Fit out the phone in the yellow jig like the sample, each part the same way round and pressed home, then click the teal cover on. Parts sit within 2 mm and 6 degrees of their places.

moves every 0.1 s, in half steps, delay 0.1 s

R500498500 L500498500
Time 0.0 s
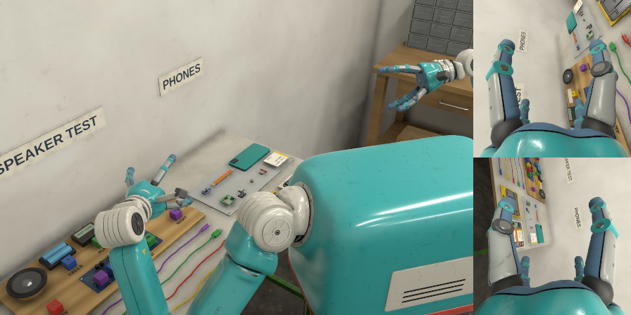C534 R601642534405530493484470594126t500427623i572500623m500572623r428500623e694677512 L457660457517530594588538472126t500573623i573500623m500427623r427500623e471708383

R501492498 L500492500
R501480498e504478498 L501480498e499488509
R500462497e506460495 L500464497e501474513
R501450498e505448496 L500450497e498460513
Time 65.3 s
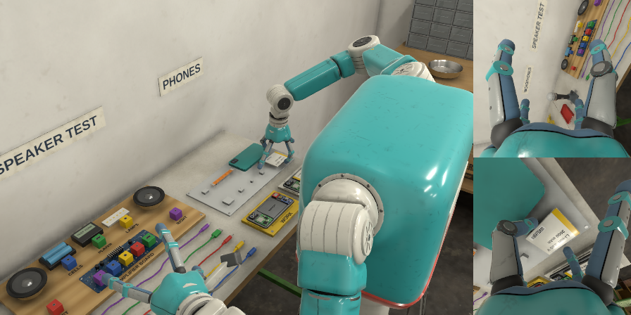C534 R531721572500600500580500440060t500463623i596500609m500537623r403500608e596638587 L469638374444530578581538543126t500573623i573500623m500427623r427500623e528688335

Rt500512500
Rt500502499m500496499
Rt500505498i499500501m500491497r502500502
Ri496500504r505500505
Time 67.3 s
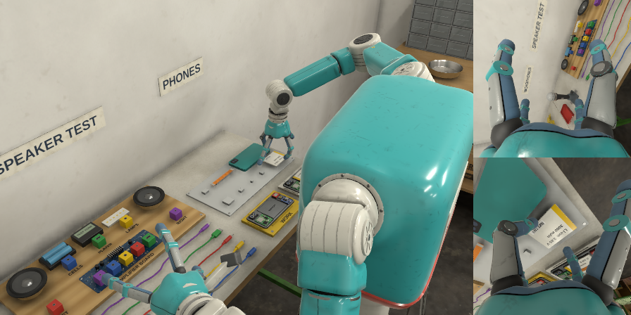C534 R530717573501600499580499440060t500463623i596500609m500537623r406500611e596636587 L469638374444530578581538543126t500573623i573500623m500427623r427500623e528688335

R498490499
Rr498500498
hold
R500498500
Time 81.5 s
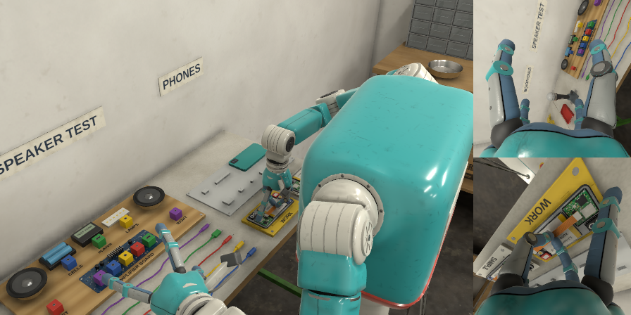C534 R526718509501600500419501558000t500495622i587500616m500507622r420500620e572671565 L469638374444530578581538543126t500573623i573500623m500427623r427500623e528688335

R502500501500502500500
R502504501500504500500
R500506500
R500508500
R500508500
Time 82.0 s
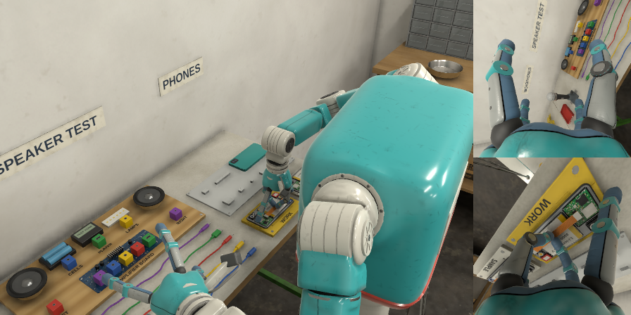C534 R526719509501600499420501560000t500495622i587500616m500507622r420500620e572672565 L469638374444530578581538543126t500573623i573500623m500427623r427500623e528688335

R502508501
R502510501
R502512501
R502516501
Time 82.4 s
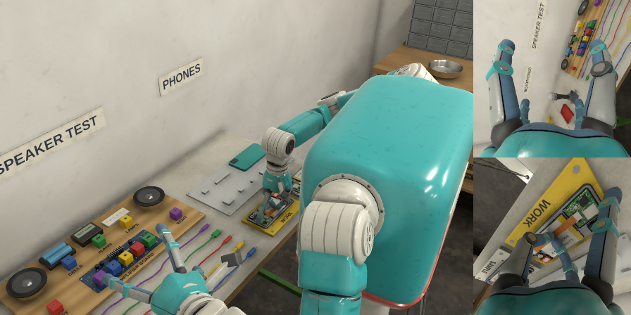C534 R526720509500600499420501560000t500495622i587500616m500507622r420500620e573672565 L469638374444530578581538543126t500573623i573500623m500427623r427500623e528688335

R501520502
hold
R501518502
R499508502
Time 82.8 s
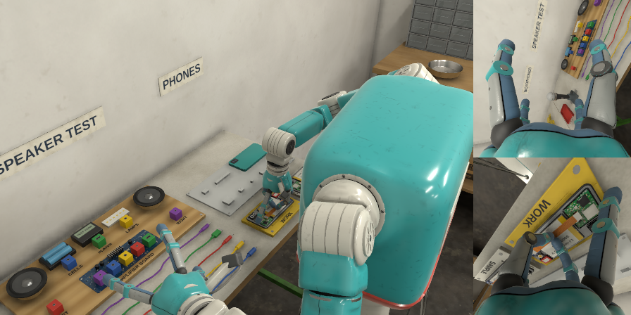C534 R526721509500600499420500560000t500495622i587500616m500507622r420500620e573672565 L469638374444530578581538544126t500573623i573500623m500427623r427500623e528688335

R500498500
Rt500501499i502500498m500496498r496500498
R500498500t500496501i506500495m500502500r489500493
Rt500492501i507500494m500506501r487500491
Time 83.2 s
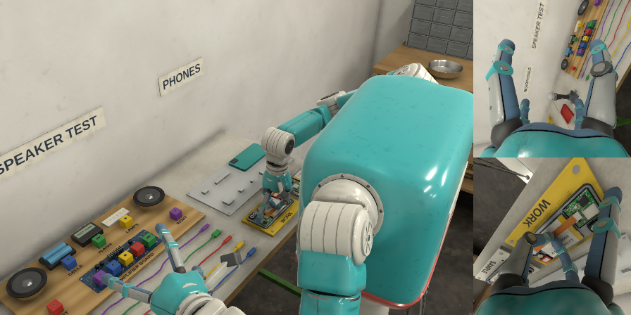C534 R526720509501600499420501560000t500494622i587500616m500507622r419500619e573672565 L469638374444530578581538543126t500573623i573500623m500427623r427500623e528688335

Ri508500494m500507501r489500492
Rt500492502r491500493
Rt500494501m500505501
Rt500495501
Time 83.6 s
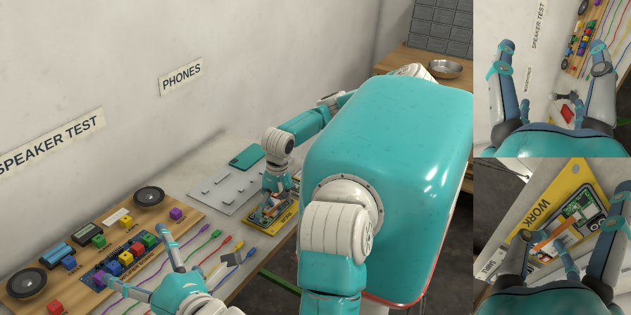C534 R526720509501600499420501560011t500488622i595500609m500512622r406500610e572672565 L469638374444530578581538543126t500573623i573500623m500427623r427500623e528688335

Rt500495501m500502501
Rt500498501m500501500
Rt500504499i498500501m500495498r502500502
R502498501t500506498i495500504m500492497r505500504
R500490500i495500504m500493497
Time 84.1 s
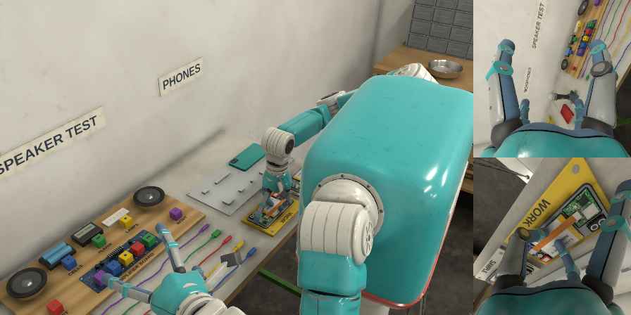C534 R526720509501600499420501560012t500487622i595500610m500512622r404500609e573672565 L469638374444530578581538543126t500573623i573500623m500427623r427500623e528688335

R499480502i496500503r504500504
R498478508t500493501i499500501m500507501r500500501
R495480519t500476503i503500498m500525504r497500498
R492482537t500467502i505500496m500536503r496500496
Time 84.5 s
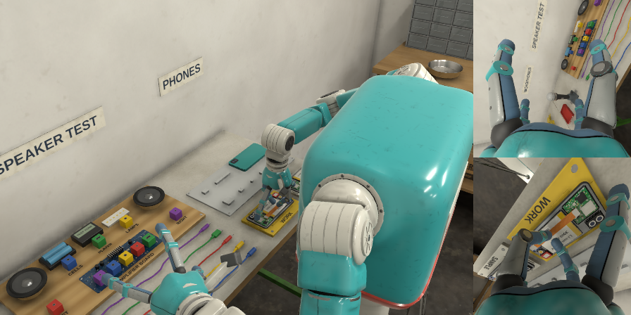C534 R526717510501600499420501560009t500487621i591500613m500510620r408500612e572670566 L469638374444530578581538543126t500573623i573500623m500427623r427500623e528688335

R487482554t500472501i504500496m500531502
R482484570r497500497
R482488580i503500497e526464534
R479490590i502500498
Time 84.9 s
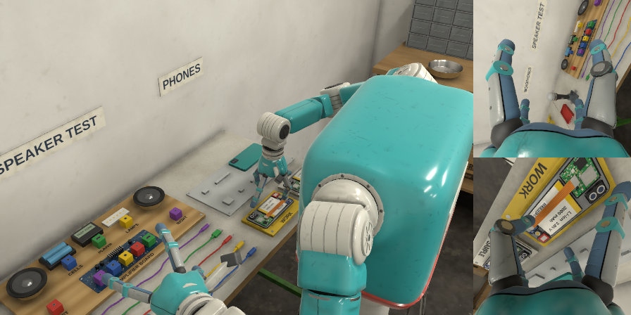C534 R523714523501600499420501560073t500456623i593500611m500542623r407500612e577664573 L469638374444530578581538543126t500573623i573500623m500427623r427500623e528688335

R477490597i502500498
R476492601
R475496605501500502500i502500498
R475498605i504500496
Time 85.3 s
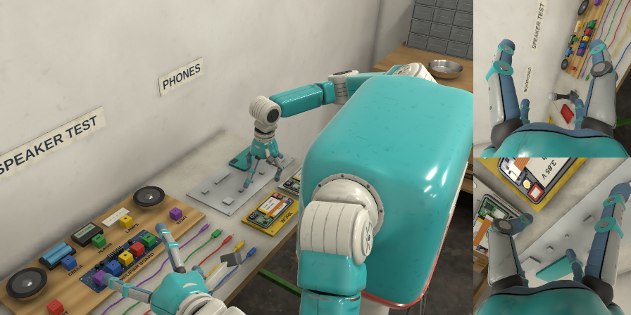C534 R518713544501600499420501560076t500455623i592500612m500544623r407500611e582658578 L469638374444530578581538543126t500573623i573500623m500427623r427500623e528688335

R476498601
R477500595
R480504586
R483506574
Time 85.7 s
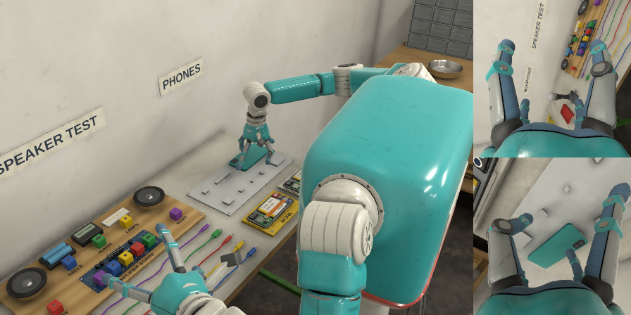C534 R513714563500600499420501560076t500455623i592500612m500544623r407500611e583655580 L469638374444530578581538543126t500573623i573500623m500427623r427500623e528688335

R485506562
R490508543
R495510526
R499508512
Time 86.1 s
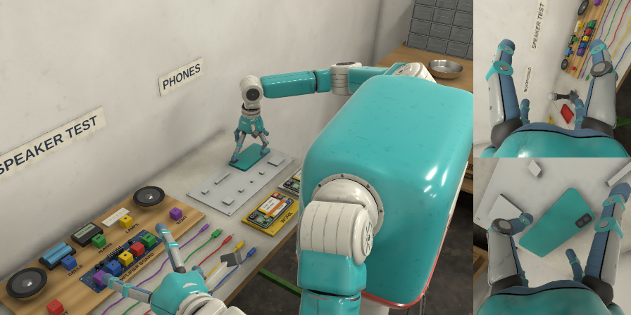C534 R510716577500600499420501560076t500455623i592500612m500544623r407500611e581654579 L469638374444530578581538543126t500573623i573500623m500427623r427500623e528688335

hold
hold
hold
R500508500
R500518500
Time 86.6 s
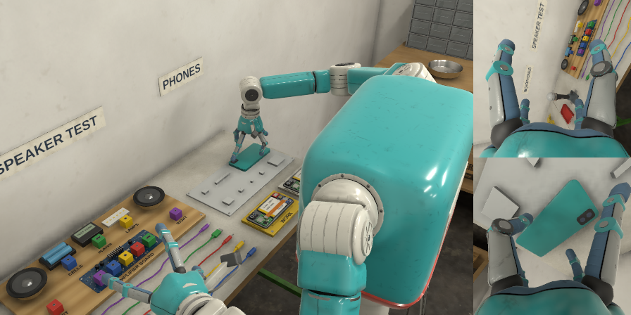C534 R509717578500600500420500560076t500455623i592500612m500544623r407500611e581654579 L469638374444530578581538543126t500573623i573500623m500427623r427500623e528688335

R500522500
R500518500
R500510500
R500506500
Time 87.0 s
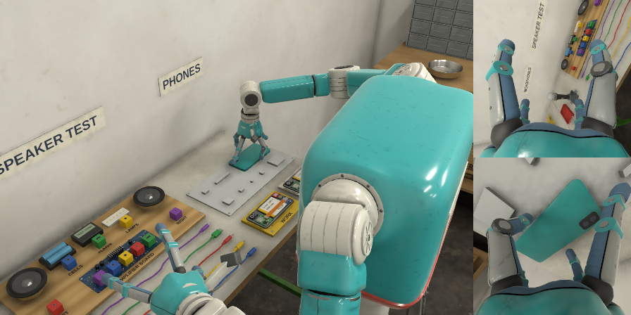C534 R509722578500600500420501560076t500455623i592500612m500544623r407500611e580656578 L469638374444530578581538543126t500573623i573500623m500427623r427500623e528688335

hold
hold
Rt500504500m500496500
Rt500512500m500488500
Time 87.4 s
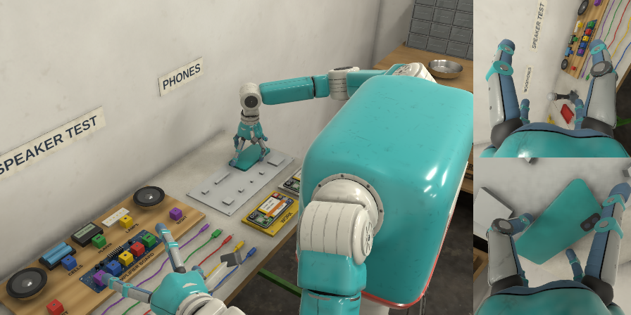C534 R509723578500600500420500560076t500455623i592500612m500544623r407500611e580657578 L469638374444530578581538543126t500573623i573500623m500427623r427500623e528688335

Rt500512500
Rt500502499m500497499
Rt500503498i503500498m500493498r498500498
Rt500503498i501500499m500493498r501500500
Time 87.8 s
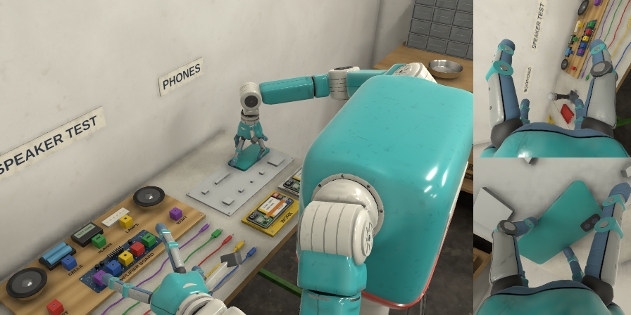C534 R509723578500600500420500560062t500462623i592500612m500538623r407500611e580656578 L469638374444530578581538543126t500573623i573500623m500427623r427500623e528688335

Rt500507499i499500501m500491498r502500501
Ri497500502m500491498r502500502
Rt500507499i495500504m500490498r501500501
Rt500507499i495500504m500489498r501500501
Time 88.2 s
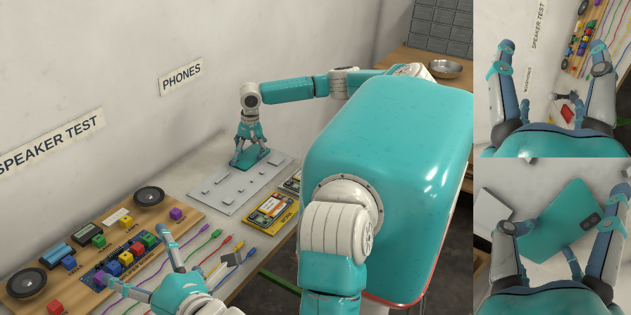C534 R509723578500600500420501560057t500465622i591500613m500535622r411500615e580656578 L469638374444530578581538543126t500573623i573500623m500427623r427500623e528688335

Ri494500504m500488497r502500502
Rr503500502
R501492498r503500502
R501484496i495500503r503500502
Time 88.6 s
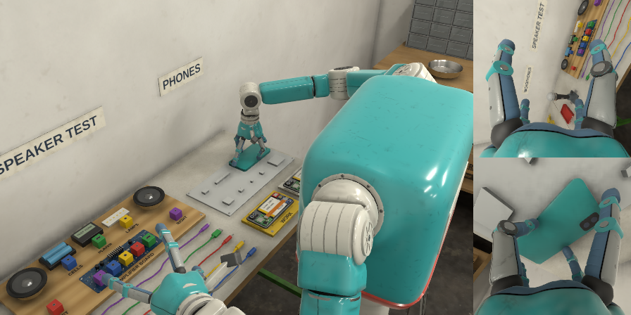C534 R509723578501600500420501560057t500465623i585500617m500535623r414500617e580656578 L469638374444530578581538543126t500573623i573500623m500427623r427500623e528688335

R503478488t500508498i495500503r503500502
R507474475
R511476455
R512480435i498500501
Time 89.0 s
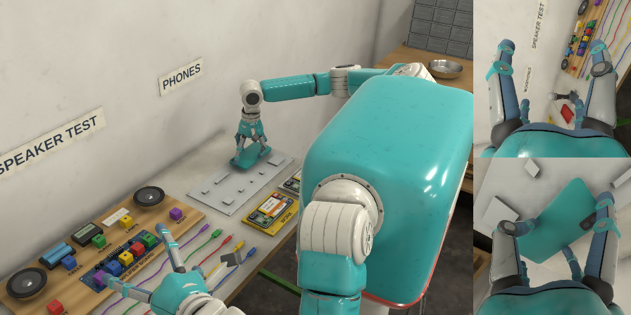C534 R510718574500600500420500560056t500464623i581500620m500535622r416500618e581655579 L469638374444530578581538543126t500573623i573500623m500427623r427500623e528688335

R518484414e504504499
R520488400e499504498
R522492392i498500501e492514492
R522494384
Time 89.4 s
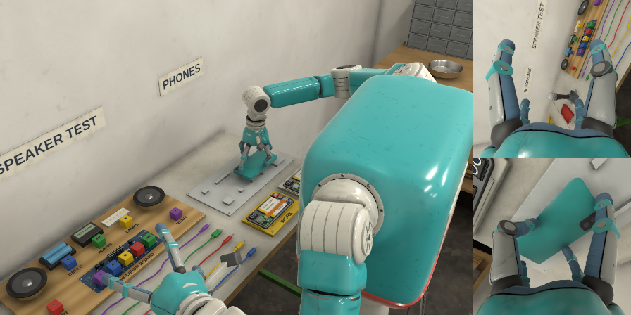C534 R514715553500600500420500560056t500464623i579500621m500535622r417500619e582657578 L469638374444530578581538543126t500573623i573500623m500427623r427500623e528688335

R525496380500498500500
R522496384
R521500389
R520502398
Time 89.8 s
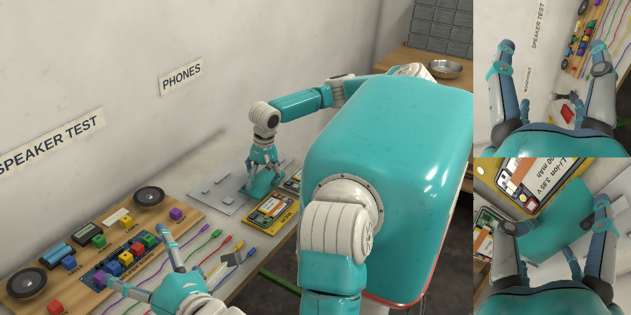C534 R518715531500600501419499559056t500464623i578500621m500535622r417500619e578661574 L469638374444530578581538543126t500573623i573500623m500427623r427500623e528688335

R519504410
R515506425
R511510447
R507508467
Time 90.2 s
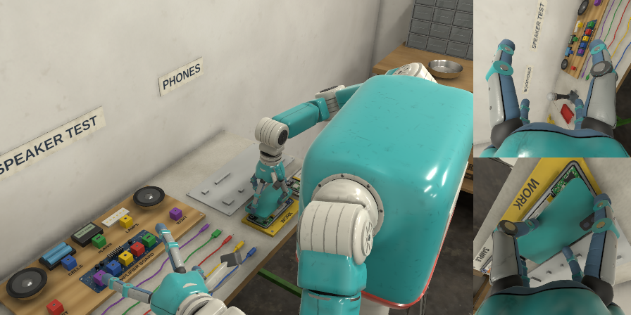C534 R522716513500600500419499559056t500464623i578500621m500535622r417500619e571668567 L469638374444530578581538543126t500573623i573500623m500427623r427500623e528688335

R505504483
hold
hold
hold
R501504502
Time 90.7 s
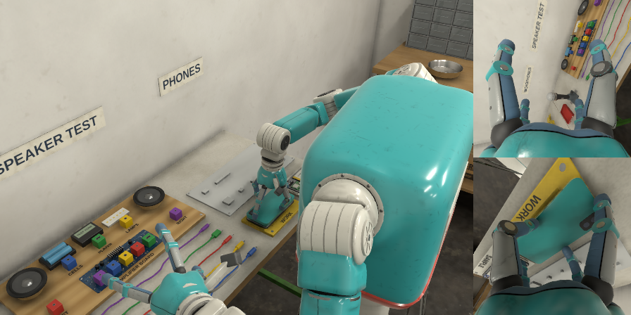C534 R523717509500600500419500559056t500464623i578500621m500535622r417500619e569670565 L469638374444530578581538543126t500573623i573500623m500427623r427500623e528688335

R501510504
R501510504
R501506502
R500504500
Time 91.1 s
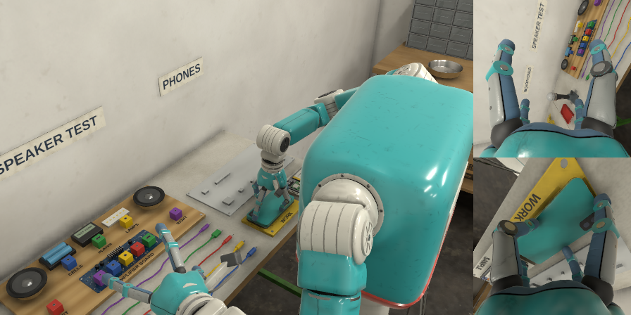C534 R523719510500600500419500559056t500465623i578500621m500535622r417500619e571671565 L469638374444530578581538543126t500573623i573500623m500427623r427500623e528688335

hold
Rt500505499i504500498m500492498r497500498
Rt500499500i511500494m500499500r491500493
Rt500496501i517500489m500504501
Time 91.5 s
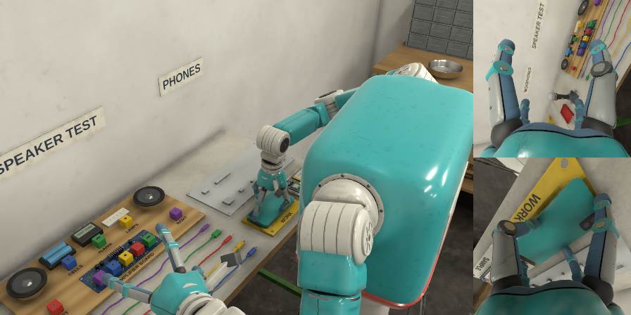C534 R523719510500600500419500559057t500465623i581500619m500535623r414500617e570671565 L469638374444530578581538543126t500573623i573500623m500427623r427500623e528688335

Rt500495501i515500489m500505501r493500494
Rt500495501m500506501r493500494
Rt500495501m500504500
R502502499t500495501m500501500
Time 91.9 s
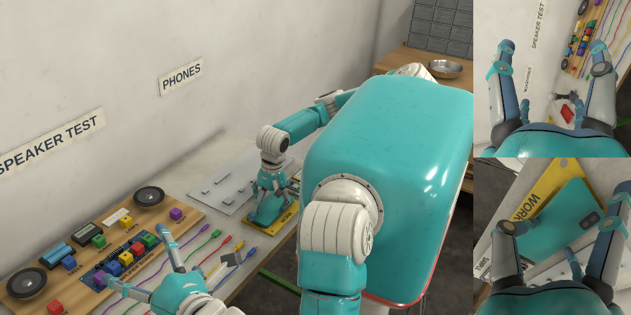C534 R523719510500600500419500559063t500463623i595500610m500539624r407500611e570671565 L469638374444530578581538543126t500573623i573500623m500427623r427500623e528688335

R502500499t500495501
R503496497t500494501
R503492497
Rt500504500m500495500
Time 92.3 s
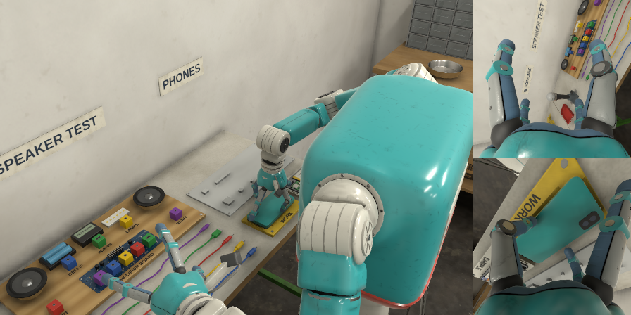C534 R523719510500600500419500559067t500459624i596500609m500540623r404500609e570671565 L469638374444530578581538543126t500573623i573500623m500427623r427500623e528688335

R502494501t500510500
Rt500511500m500495500
Rm500494500
Rt500503499m500495499
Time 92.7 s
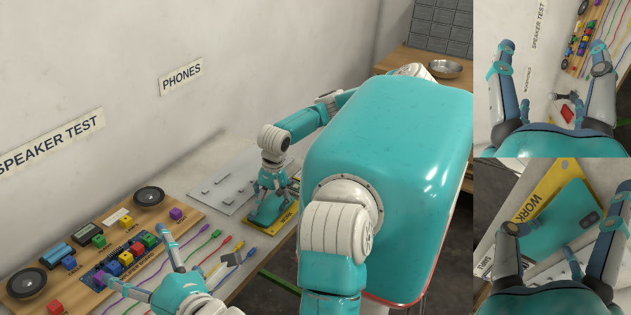C534 R523718510500600500419500559053t500468624i596500609m500535623r404500609e570671565 L469638374444530578581538543126t500573623i573500623m500427623r427500623e528688335

Rt500507498i499500501m500489498r501500502
R501500498t500500499i500500499m500498500r499500500
R501502498t500499500
R500504500
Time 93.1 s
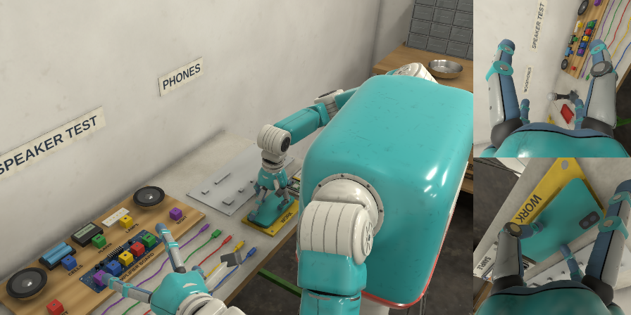C534 R523719510500600500419500559045t500471623i594500610m500529623r403500608e570671565 L469638374444530578581538543126t500573623i573500623m500427623r427500623e528688335

R500506500
R502510501i502500498
R502514501t500499501i502500498
R502518501i502500498m500501500
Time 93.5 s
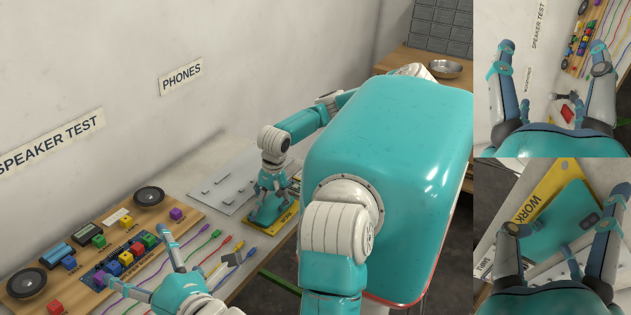C534 R523719510499600500419500559046t500470622i593500612m500530623r405500609e570671565 L469638374444530578581538543126t500573623i573500623m500427623r427500623e528688335

R501522502t500498501i502500498
R503524503t500498502i502500498m500501501
R503528503t500498501i504500496m500501501
R503530503t500502500i504500497m500495499r500500499
Rt500506499i502500499m500490498r503500502
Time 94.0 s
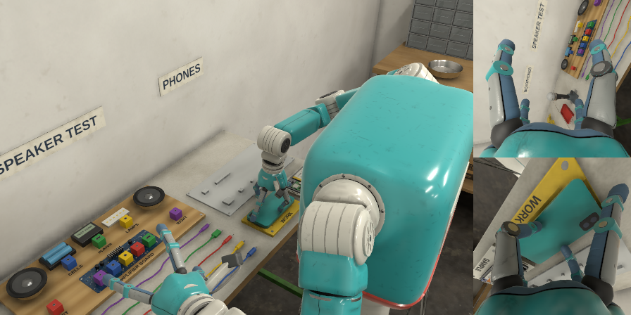C534 R523719510499600500419500559047t500470622i591500613m500530622r405500609e571671565 L469638374444530578581538544126t500573623i573500623m500427623r427500623e528688335

R503518503502502499500t500505500m500491499r501500501
R502500501t500502501i501500499m500496501r499500499
R499490502t500496502i503500497m500505502r498500498
R498490501t500494502i503500497m500509502r497500497
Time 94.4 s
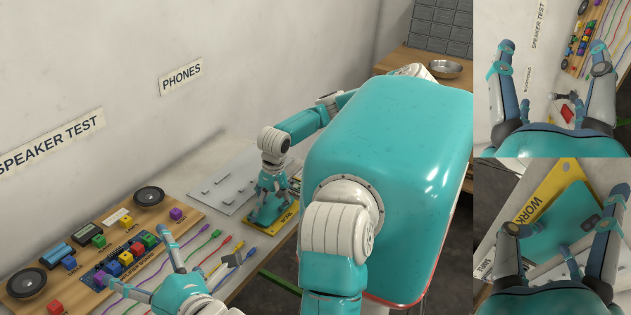C534 R523719510501600500420500560039t500473622i592500612m500525621r408500612e570671564 L469638374444530578581538543126t500573623i573500623m500427623r427500623e528688335

Ri503500497
Ri504500496r497500498
hold
R500492500t500492500m500508500
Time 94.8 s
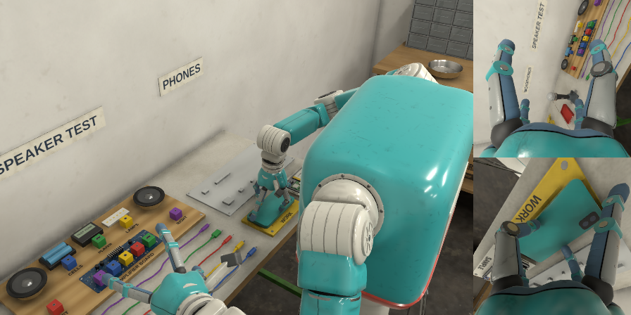C534 R523719510500600501420500560052t500467623i592500612m500533623r408500612e570671564 L469638374444530578581538543126t500573623i573500623m500427623r427500623e528688335

R502480501t500484500m500516500r496500496
R500474500499500502500t500477500m500524500r497500497
R498480499t500474500m500527500
R496484499500500506500t500475500m500527500
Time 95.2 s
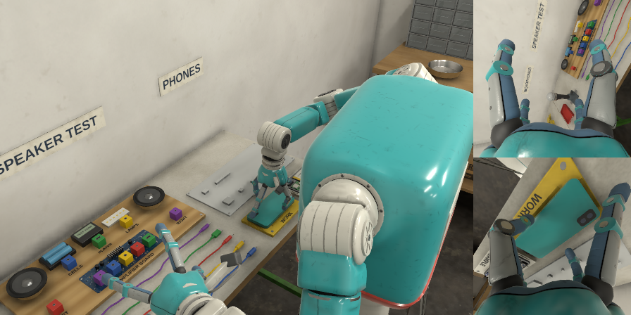C534 R523715510499600500420499559088t500449624i592500612m500550624r405500609e569669565 L469638374444530578581538543126t500573623i573500623m500427623r427500623e528688335

R494478498499500510500t500483499
R494468500500500515500e503484513
R490460499500500521500
R488456499501500525500
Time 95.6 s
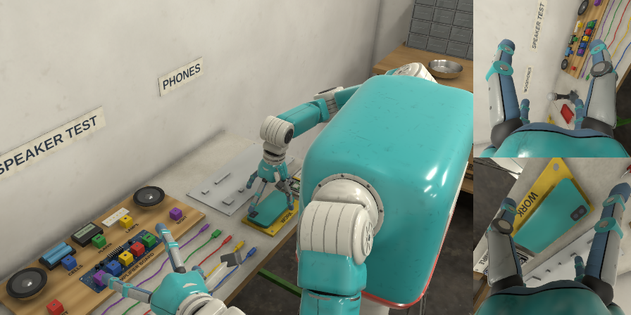C534 R521710510490600501420492560126t500428623i592500612m500573623r404500609e570667567 L469638374444530578581538543126t500573623i573500623m500427623r427500623e528688335

R490452499501500527500
R490450499500500529500
R490448499501498527500
R490446499500498523500
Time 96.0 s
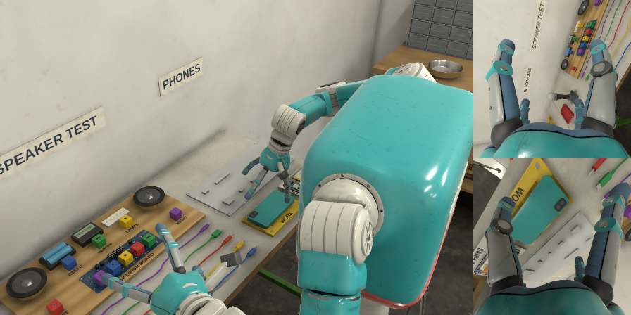C534 R518701510473596501423478560126t500427623i592500612m500573623r404500608e571665569 L469638374444530578581538543126t500573623i573500623m500427623r427500623e528688335

R490446499499500518500
R492448500501500513500
R496450499502500509500
R498464499
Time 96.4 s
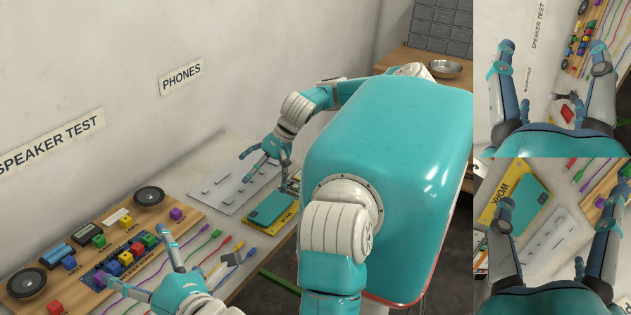C534 R516690510459591501427467559126t500427623i592500612m500573623r404500608e570661571 L469638374444530578581538543126t500573623i573500623m500427623r427500623e528688335

R498482499
hold
hold
hold
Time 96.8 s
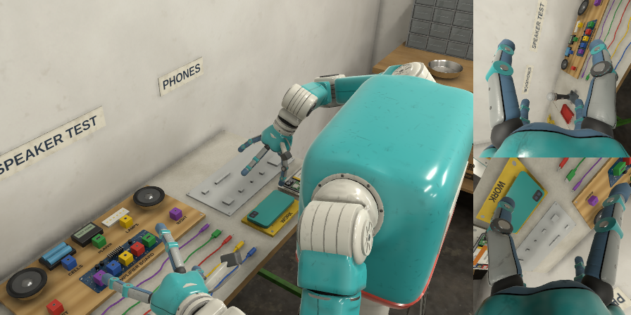C534 R515685510458591501427465559126t500427623i592500612m500573623r404500608e569659571 L469638374444530578581538543126t500573623i573500623m500427623r427500623e528688335

hold
hold
hold
hold
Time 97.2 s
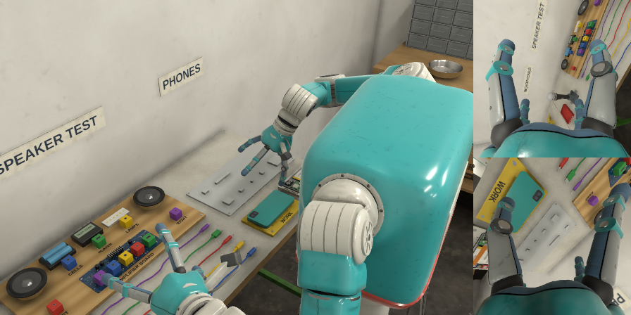C534 R515686510458591501427465559126t500427623i592500612m500573623r404500608e569659571 L469638374444530578581538543126t500573623i573500623m500427623r427500623e528688335

hold
hold
hold
hold
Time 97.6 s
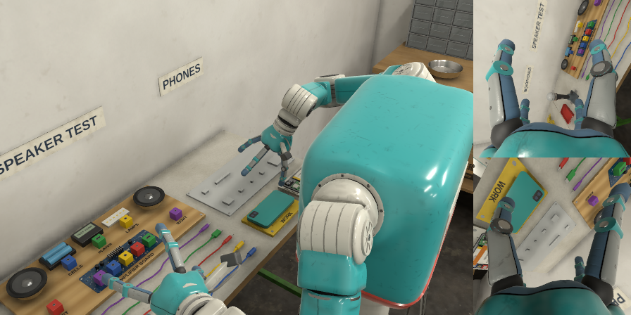C534 R515686510458591501427465559126t500427623i592500612m500573623r404500608e569659571 L469638374444530578581538543126t500573623i573500623m500427623r427500623e528688335

done
